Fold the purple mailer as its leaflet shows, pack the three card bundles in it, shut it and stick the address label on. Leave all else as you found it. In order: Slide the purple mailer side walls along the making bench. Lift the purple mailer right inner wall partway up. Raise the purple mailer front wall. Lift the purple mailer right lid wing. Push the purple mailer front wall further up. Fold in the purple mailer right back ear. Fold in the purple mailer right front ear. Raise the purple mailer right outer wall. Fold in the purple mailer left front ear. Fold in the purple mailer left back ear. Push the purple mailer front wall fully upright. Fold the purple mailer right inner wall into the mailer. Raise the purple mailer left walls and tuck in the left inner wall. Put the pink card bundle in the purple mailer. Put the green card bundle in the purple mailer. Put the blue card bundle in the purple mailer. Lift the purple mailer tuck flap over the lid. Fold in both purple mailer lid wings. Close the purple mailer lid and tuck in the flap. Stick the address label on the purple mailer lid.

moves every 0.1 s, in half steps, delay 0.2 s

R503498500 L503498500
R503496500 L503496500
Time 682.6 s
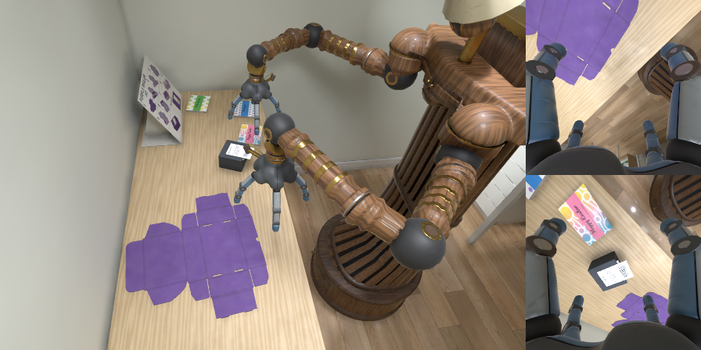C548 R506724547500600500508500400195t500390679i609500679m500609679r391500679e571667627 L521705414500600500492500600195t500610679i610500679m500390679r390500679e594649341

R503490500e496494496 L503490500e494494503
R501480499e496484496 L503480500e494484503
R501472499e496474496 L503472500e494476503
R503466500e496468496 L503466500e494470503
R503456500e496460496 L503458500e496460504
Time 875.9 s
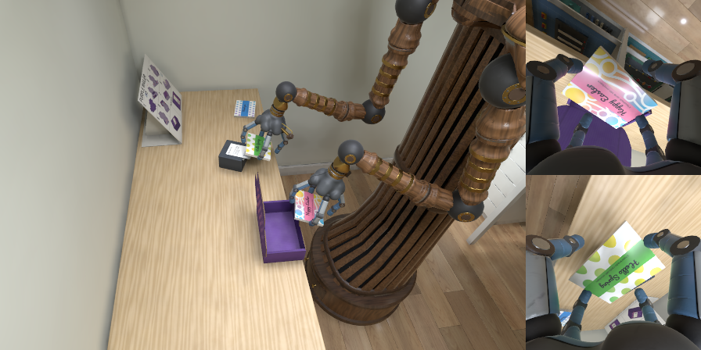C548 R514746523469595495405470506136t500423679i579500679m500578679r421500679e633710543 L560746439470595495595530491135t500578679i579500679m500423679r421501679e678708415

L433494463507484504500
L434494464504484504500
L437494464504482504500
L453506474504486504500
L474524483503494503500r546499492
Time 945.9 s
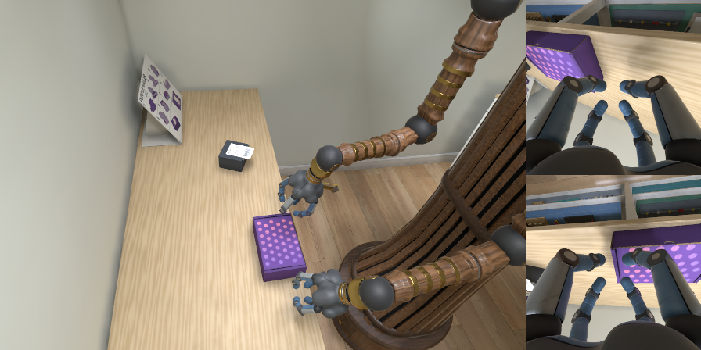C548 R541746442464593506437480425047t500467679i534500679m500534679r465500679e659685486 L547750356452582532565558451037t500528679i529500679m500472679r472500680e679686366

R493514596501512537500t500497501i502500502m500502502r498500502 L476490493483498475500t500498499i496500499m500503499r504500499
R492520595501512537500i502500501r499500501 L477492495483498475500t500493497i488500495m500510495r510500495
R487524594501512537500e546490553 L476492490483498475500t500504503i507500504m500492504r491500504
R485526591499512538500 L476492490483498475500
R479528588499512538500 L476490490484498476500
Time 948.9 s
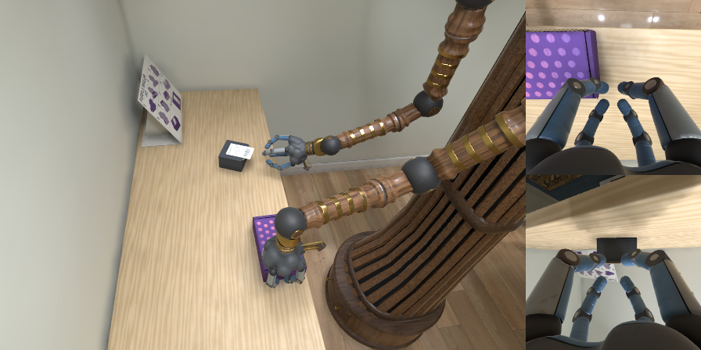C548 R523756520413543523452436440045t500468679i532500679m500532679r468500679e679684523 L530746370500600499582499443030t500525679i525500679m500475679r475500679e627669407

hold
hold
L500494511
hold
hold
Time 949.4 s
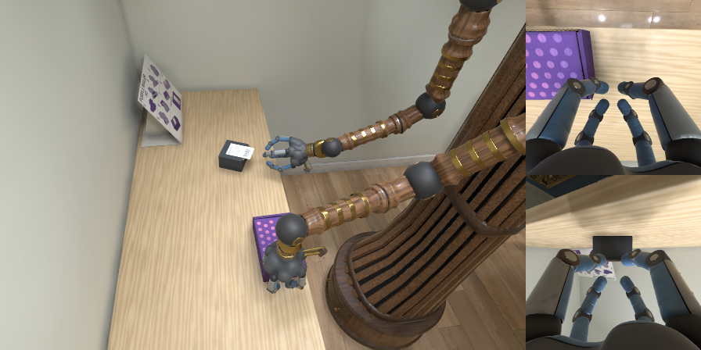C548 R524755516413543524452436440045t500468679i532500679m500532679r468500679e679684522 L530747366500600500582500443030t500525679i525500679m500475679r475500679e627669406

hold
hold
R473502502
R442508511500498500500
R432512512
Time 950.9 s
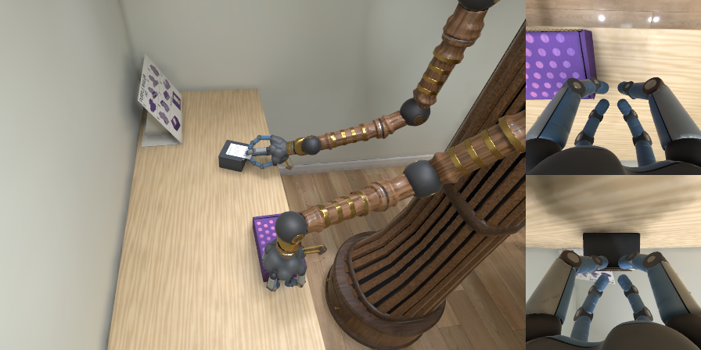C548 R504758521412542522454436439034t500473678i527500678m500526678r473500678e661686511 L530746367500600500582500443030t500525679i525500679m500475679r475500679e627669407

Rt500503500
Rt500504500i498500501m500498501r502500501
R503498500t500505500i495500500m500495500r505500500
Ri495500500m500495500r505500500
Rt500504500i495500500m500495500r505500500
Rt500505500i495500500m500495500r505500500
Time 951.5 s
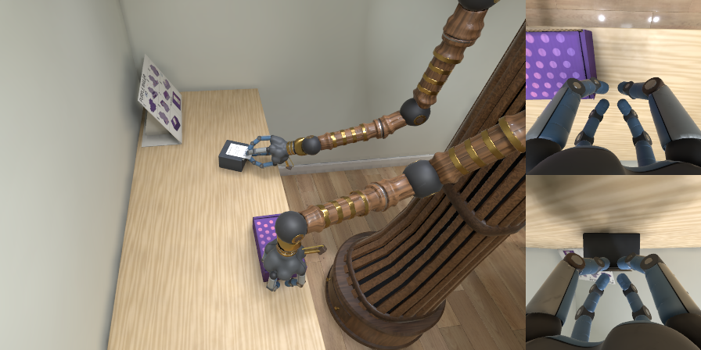C548 R504758521412542522454436439025t500478679i523500679m500522679r477500679e661686512 L530746367500600500582500443030t500525679i525500679m500475679r475500679e627669407

Rt500505500i495500500m500495500r505500500
Rt500505500i494500500m500494500r505500500
Rt500505500i494500500m500494500r506500500
Rt500505500i494500500m500494500r506500500
Rt500501500i498500499m500497499r502500499
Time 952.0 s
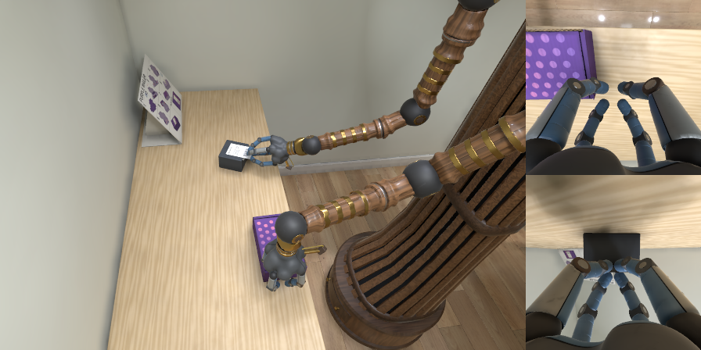C548 R504758521412542522454436439010t500485679i515500679m500515679r485500679e661686512 L530746367500600500582500443030t500525679i525500679m500475679r475500679e627669407

Rt500503497i493500495m501493495r506499495
Rt500504497m501492495r507499495
Rt500504497
Rr506500497
hold
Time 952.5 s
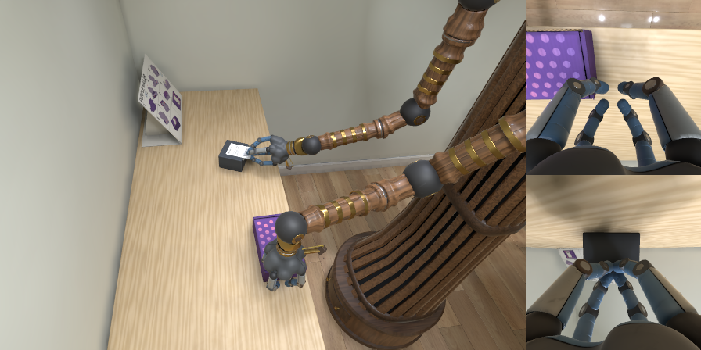C548 R504758521412542522454436438006t500487679i512499679m499513679r487500679e661686511 L530746367500600500582500443030t500525679i525500679m500475679r475500679e627669407

Rm501493496
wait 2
R504498501
R504494504499500499500
R503488503
R503482503
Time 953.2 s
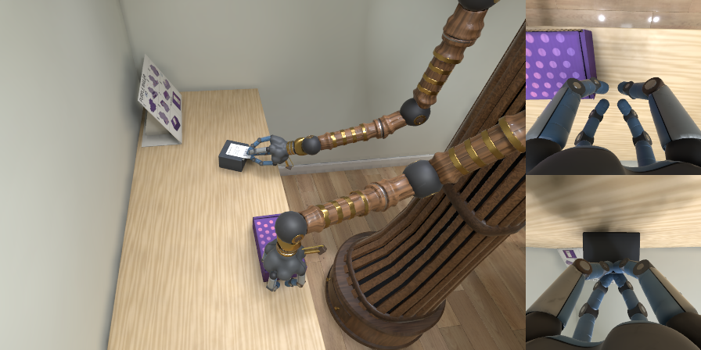C548 R504757521412542522454436438005t500488678i512500678m499512679r487501679e662686512 L530746367500600500582500443030t500525679i525500679m500475679r475500679e627669407

R501476501
R501474501
R497470500t500502499i495500498m500495497r504500498
R493468502i496500498r503500498
R493466502
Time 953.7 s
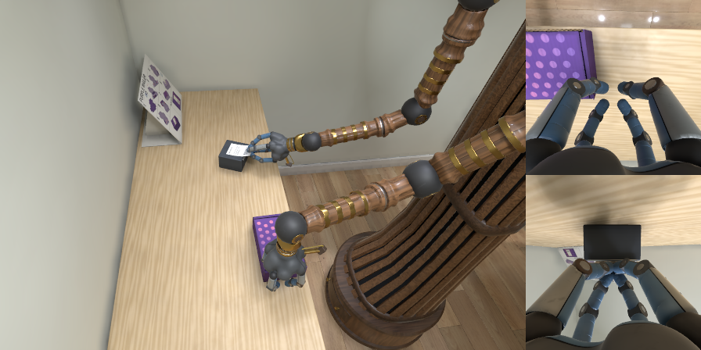C548 R503753522412542522454436439004t500488678i512500678m500512679r488500678e663686513 L530746367500600500582500443030t500525679i525500679m500475679r475500679e627669407

R493464502m500496498
R493462502
R492462503
R492462503
R493462502
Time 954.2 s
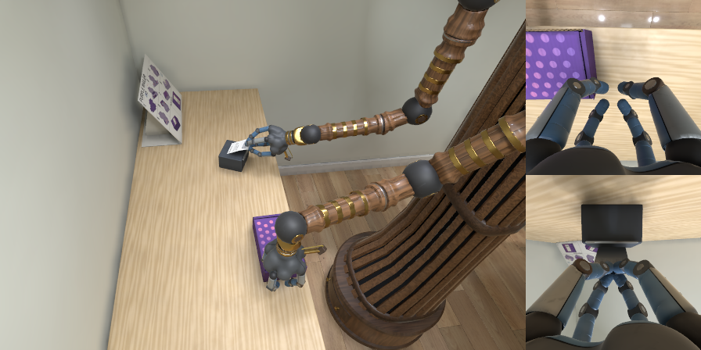C548 R501743522412543522454436439004t500488678i512500678m500512679r488500678e664686513 L530746367500600500582500443030t500525679i525500679m500475679r475500679e627669407

R497476500
hold
hold
hold
hold
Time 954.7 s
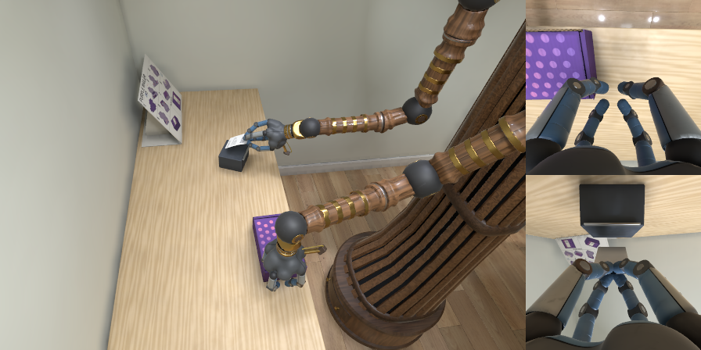C548 R499737523412542522454436439004t500488678i512500678m500512679r488500678e663686513 L530746367500600500582500443030t500525679i525500679m500475679r475500679e627669407

hold
R504496501
hold
hold
hold
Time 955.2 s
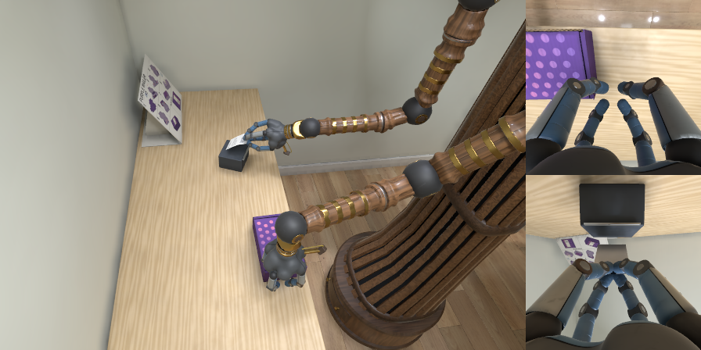C548 R499737523412542522454436439004t500488678i512500678m500512679r488500678e664686513 L530746367500600500582500443030t500525679i525500679m500475679r475500679e627669407

R516498460500496500500
R533496420500490500500
R538496406500490500500
R537496405500490500500r504500498
R535498406500488500500i495500497m500495497r505500498
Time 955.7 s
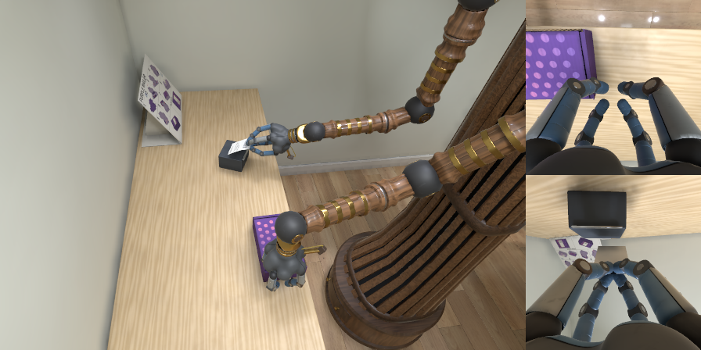C548 R504737512411543518457436437004t500488678i512500678m500512679r488500678e667686515 L530746367500600500582500443030t500525679i525500679m500475679r475500679e627669407

R535496406500488500500r504500498
R537498407500490500500i496500498m500496498
R535496409500490500500
R534496408500488500500e497500503
R537496407500488500500e494500503
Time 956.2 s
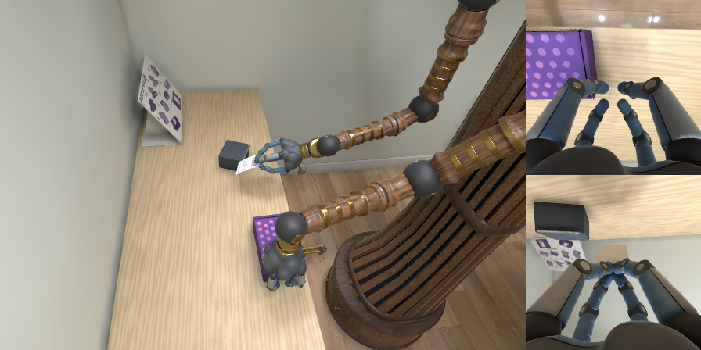C548 R513736485410543509463436433004t500488678i512500678m500512679r488500678e671686517 L530746367500600500582500443030t500525679i525500679m500475679r475500679e627669407

R537498407500488500500
R535498409500490500500
R537496407500490500500
R537496407500488500500
R535498409500488500500
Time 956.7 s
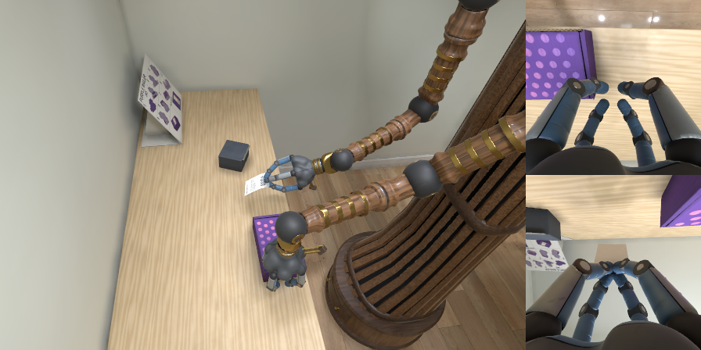C548 R523736457410543499471436429004t500488678i512500678m500512679r488500678e671686516 L530746367500600500582500443030t500525679i525500679m500475679r475500679e627669407

R535498409500488500500
R535496409500488500500
R537496407500490500500
R535496409500490500500
R534500413500490500500
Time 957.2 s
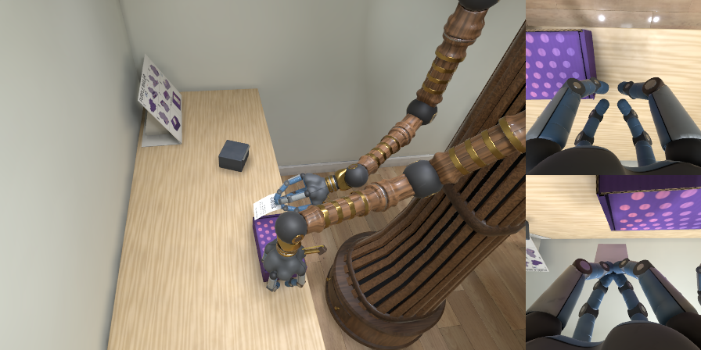C548 R531735433410542490478436426004t500488678i512500678m500512679r488500678e668686513 L530746367500600500582500443030t500525679i525500679m500475679r475500679e627669407

R524514437500492500500
R515528467499494499500
R507520487m500495497
R503506497m500495498
hold
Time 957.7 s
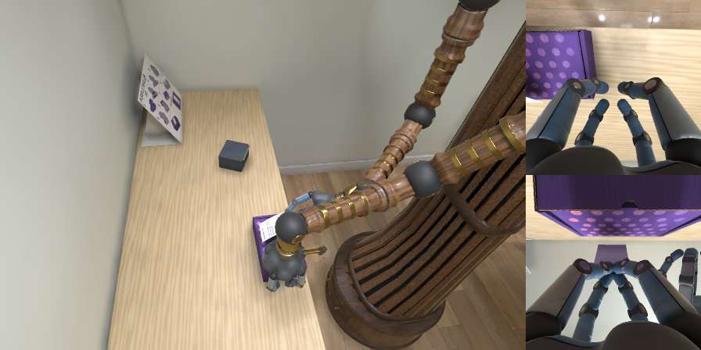C548 R537739416411543484483436425004t500488678i512500678m500512679r488500678e664686506 L530746367500600500582500443030t500525679i525500679m500475679r475500679e627669407

hold
hold
hold
hold
hold
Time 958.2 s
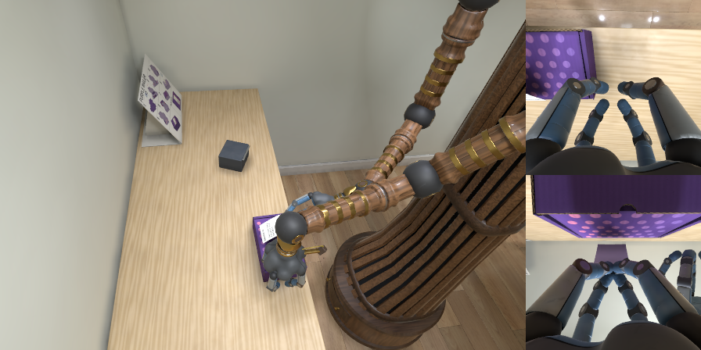C548 R537739415411543484483436425004t500488678i512500678m500512679r488500678e664686506 L530746367500600500582500443030t500525679i525500679m500475679r475500679e627669407

R503500503
hold
R501498501
hold
R501504501
R503514503
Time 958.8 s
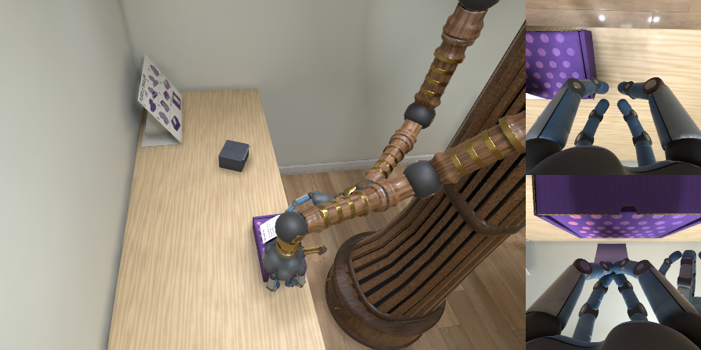C548 R537739416411543484483436425004t500488678i512500678m500512679r488500678e664686506 L530746367500600500582500443030t500525679i525500679m500475679r475500679e627669407

R503518503
R501518501
R503516500
R503512500
R504512501 L499498518
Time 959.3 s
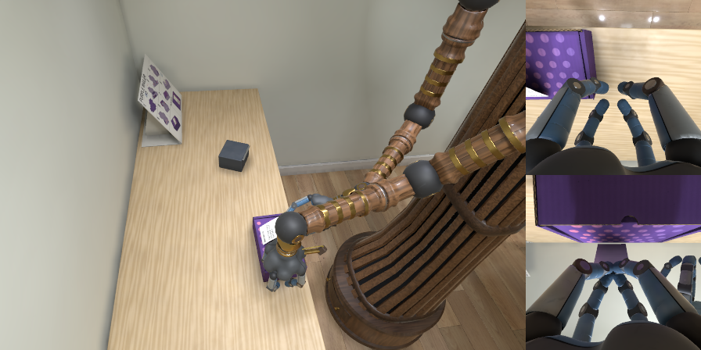C548 R537744416411543484483436425004t500488678i512500678m500512679r488500678e663686505 L530746367500600500582500443030t500525679i525500679m500475679r475500679e627669407

R504512501 L492500551
R506512503 L487502577
R509514503 L487502582
R511514503 L487502582
R511512503 L487504579e491488530
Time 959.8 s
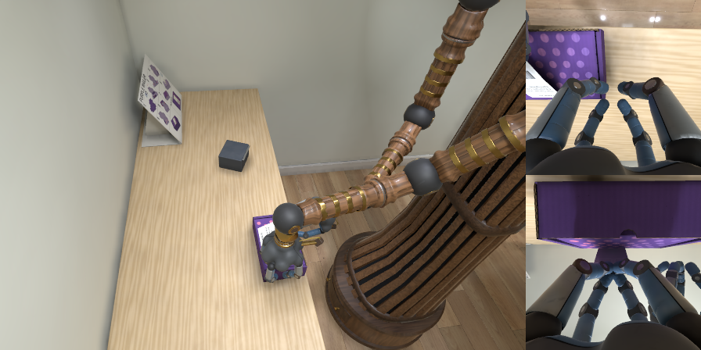C548 R538747416411543484483436425004t500488678i512500678m500512679r488500678e663686505 L529747376500600500582500443030t500525679i525500679m500475679r475500679e628669410

R511514503 L487504579e489486531
R511514503 L487502579e491486527
R510512501 L487502577e488484524
R510510501 L490506571
R507506501 L492512560501500501500
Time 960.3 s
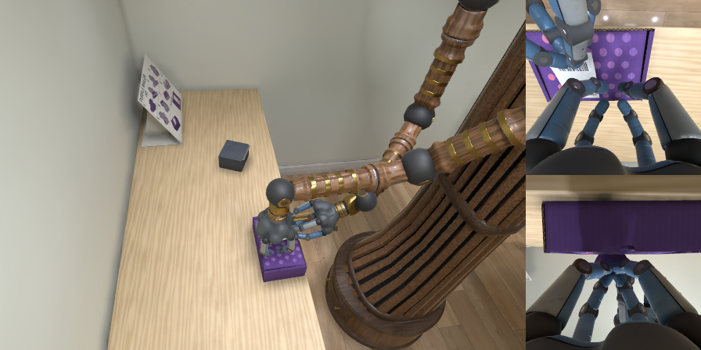C548 R541752417411543484483436425004t500488678i512500678m500512679r488500678e664686505 L524748401500600499582500443030t500525679i525500679m500475679r475500679e626666419

R504504501 L498522540
L503524523
L503520508
L503516500
L503514497
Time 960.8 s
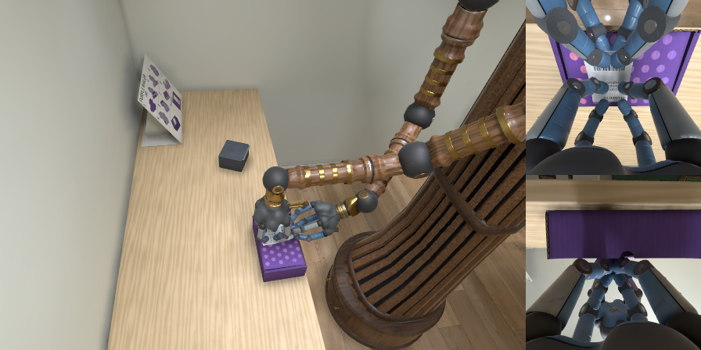C548 R542753417411543484483436425004t500488678i512500678m500512679r488500678e664686506 L523753413500600500582500443030t500525679i525500679m500475679r475500679e626664421

Rt500502499 L503510500
L503510500
Rm500495497 L503510500t500502501
Ri494501497r505500498
Rt500503498m500494496r505500497
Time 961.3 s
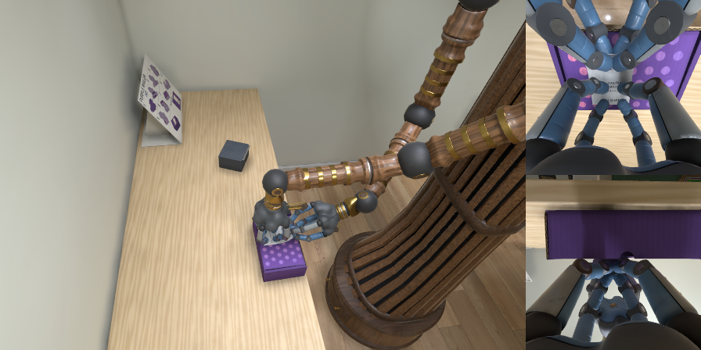C548 R542753417411543484483436425005t500487678i512499679m500512679r488500678e663686505 L522756413500600500582500443028t500524678i525500678m500476678r476500679e625664421

L504510499
Li501500501
Lt500503502
Lm500499501
Rt500502500i497500499m500497499r502500499 Li501499501
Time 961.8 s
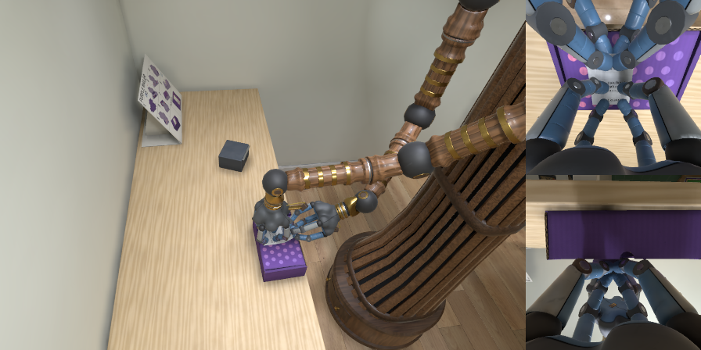C548 R542754417411543484483436425005t500487678i512499679m500511678r488500678e663686505 L522756413500600500582500443028t500524678i524500678m500476678r476500678e625664421

Rt500501500i499500500m500499500r501500500 Lr499500501
Rt500499500i501500500m500501500r499500500 Lt500504502i501499501
Rt500498499i502500499m500502499r498500499 Lm499498501
Rt500497499i503501499m500502499r498500499 Lr499499501
Rt500497500i504501500m500503500r497500500
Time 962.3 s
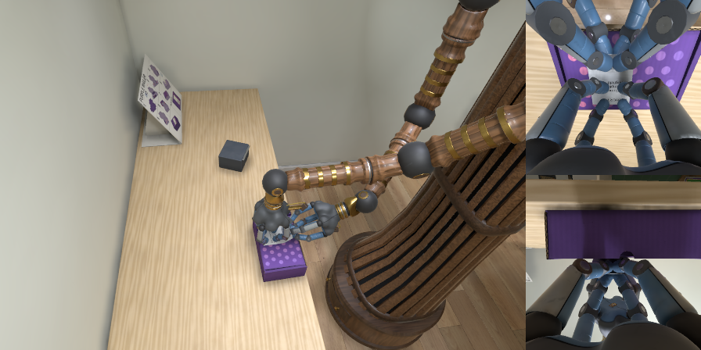C548 R542753417411543484483436425007t500486679i513498679m500512679r487500679e663686505 L522756413500600500582500443028t500524679i524500679m500476679r476500679e625664421

Rt500490501i511502501m500510501r491500501 Lr498499501
Rt500485501i517503501m500512501r489500501 Lt500504502
Rt500485500i517502500r490500501 Li502499501
Rt500487500i516500501m500506500 Lm500498501
Rt500490501i515498503 Lt500505502
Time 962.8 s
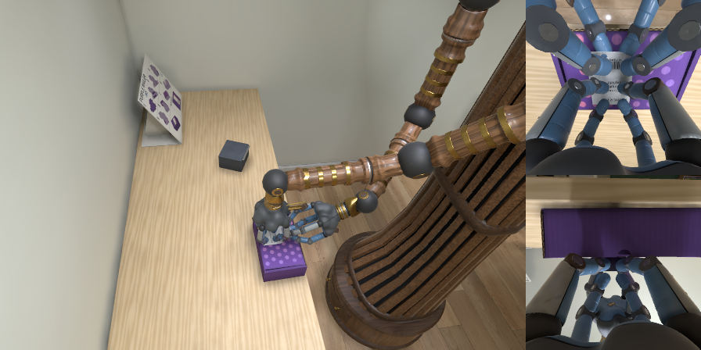C548 R542753415411543483484435425026t500477678i520502677m500523679r477500678e663686505 L522756413500600500582500443028t500524679i524500679m500476679r476500679e625664421

Rt500493502i512497504m500498500r501500500 Li502499501m500497501
Rt500500501i503497502m500493498r506500497
Rt500502501i500497501r507500497
Lm500497502
Lt500506502r497499502
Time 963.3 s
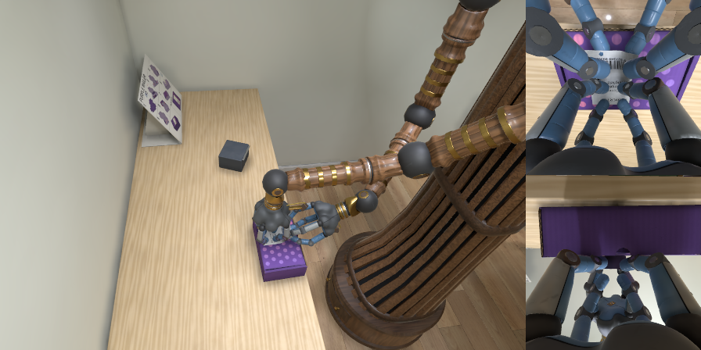C548 R542752416411543483483435426030t500473676i525505676m500522678r477500677e663686505 L522756413500600500582500443029t500524679i524500679m500475679r476500679e625664421

R503502506i500495501
R506498506m500499499 Li502498501
R511494508t500501500r501500500
R519492510m500499500
R527492509i500499500m500499500 Lm499496502r496498502
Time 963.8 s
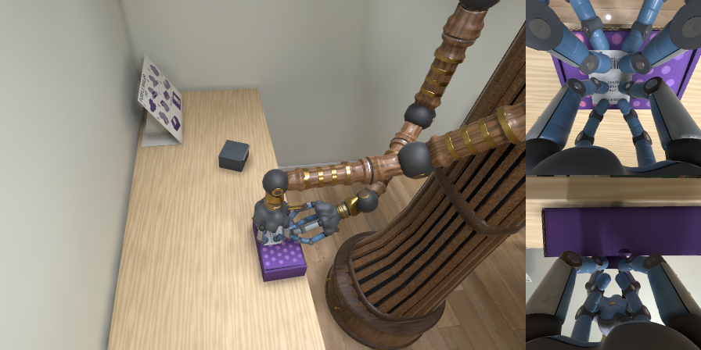C548 R542752416411543483483435426026t500474678i523502676m500519676r480500676e664686506 L522756413500600500582500443030t500525679i525500679m500476679r476501679e625664421

R533494509 Lt500503502r495498502
R533496507501500501500t500499502i504500503m500508503r492500503 Lm498496502
R531500505t500498502 Lt500502502
R525500502 Li501500501m498496502r495498502
Li501501500
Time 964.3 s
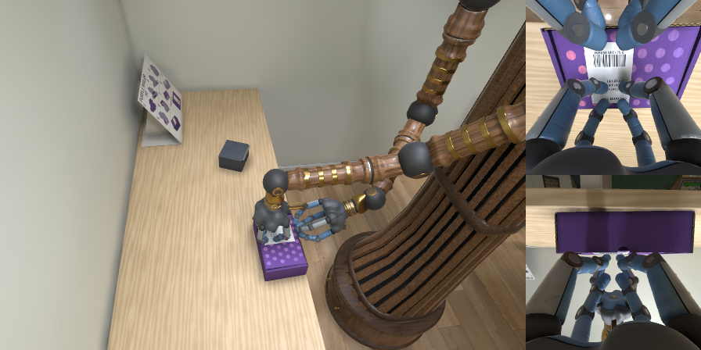C548 R549751418411543484483436425028t500474678i525500678m500522678r477500678e667686510 L522756413499600500582500443031t500526679i525499679m501476679r476500679e625664421

Lt500502501
Lm498495502
Li499501500
Lt500501501r495499502
Lm497495502
R501500499 Lr495500501
Lt500501500
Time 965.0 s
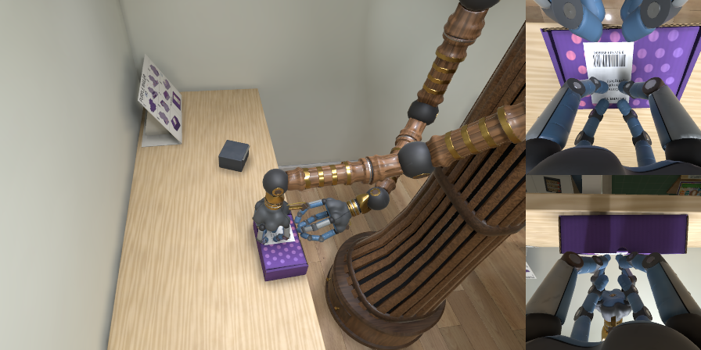C548 R552751419411542484483436425033t500473679i526500679m500526679r473500679e669686511 L523756413500600500582500443030t500526680i525500679m501476679r476499679e625664421

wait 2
Lm497495502r497501502
R507498501
R529488519 Li500499499
R550478537t500498500i502500500m500503500r498500500 Lt500499500m497495502r497501502
R552476547500500494500t500492500i508500500m500508500r492500500e534492560 Lr497501502
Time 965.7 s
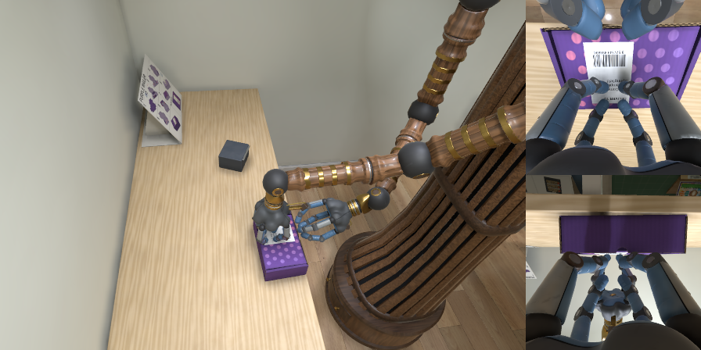C548 R553751419411543484483436425033t500473679i527500679m500526679r473500679e669686512 L522756413500600500582500443031t500526679i525500679m500475679r474499679e625664421

R539478552503500489500t500487500i513500500m500513500r487500500
R516480555504502482500t500485500i516500500m500516500r484500500
R500482558505502474500 Lm498496502r498502502
R490484557507502470500 L508510500501498499500
R487486557507502467500 L511510503m499496502
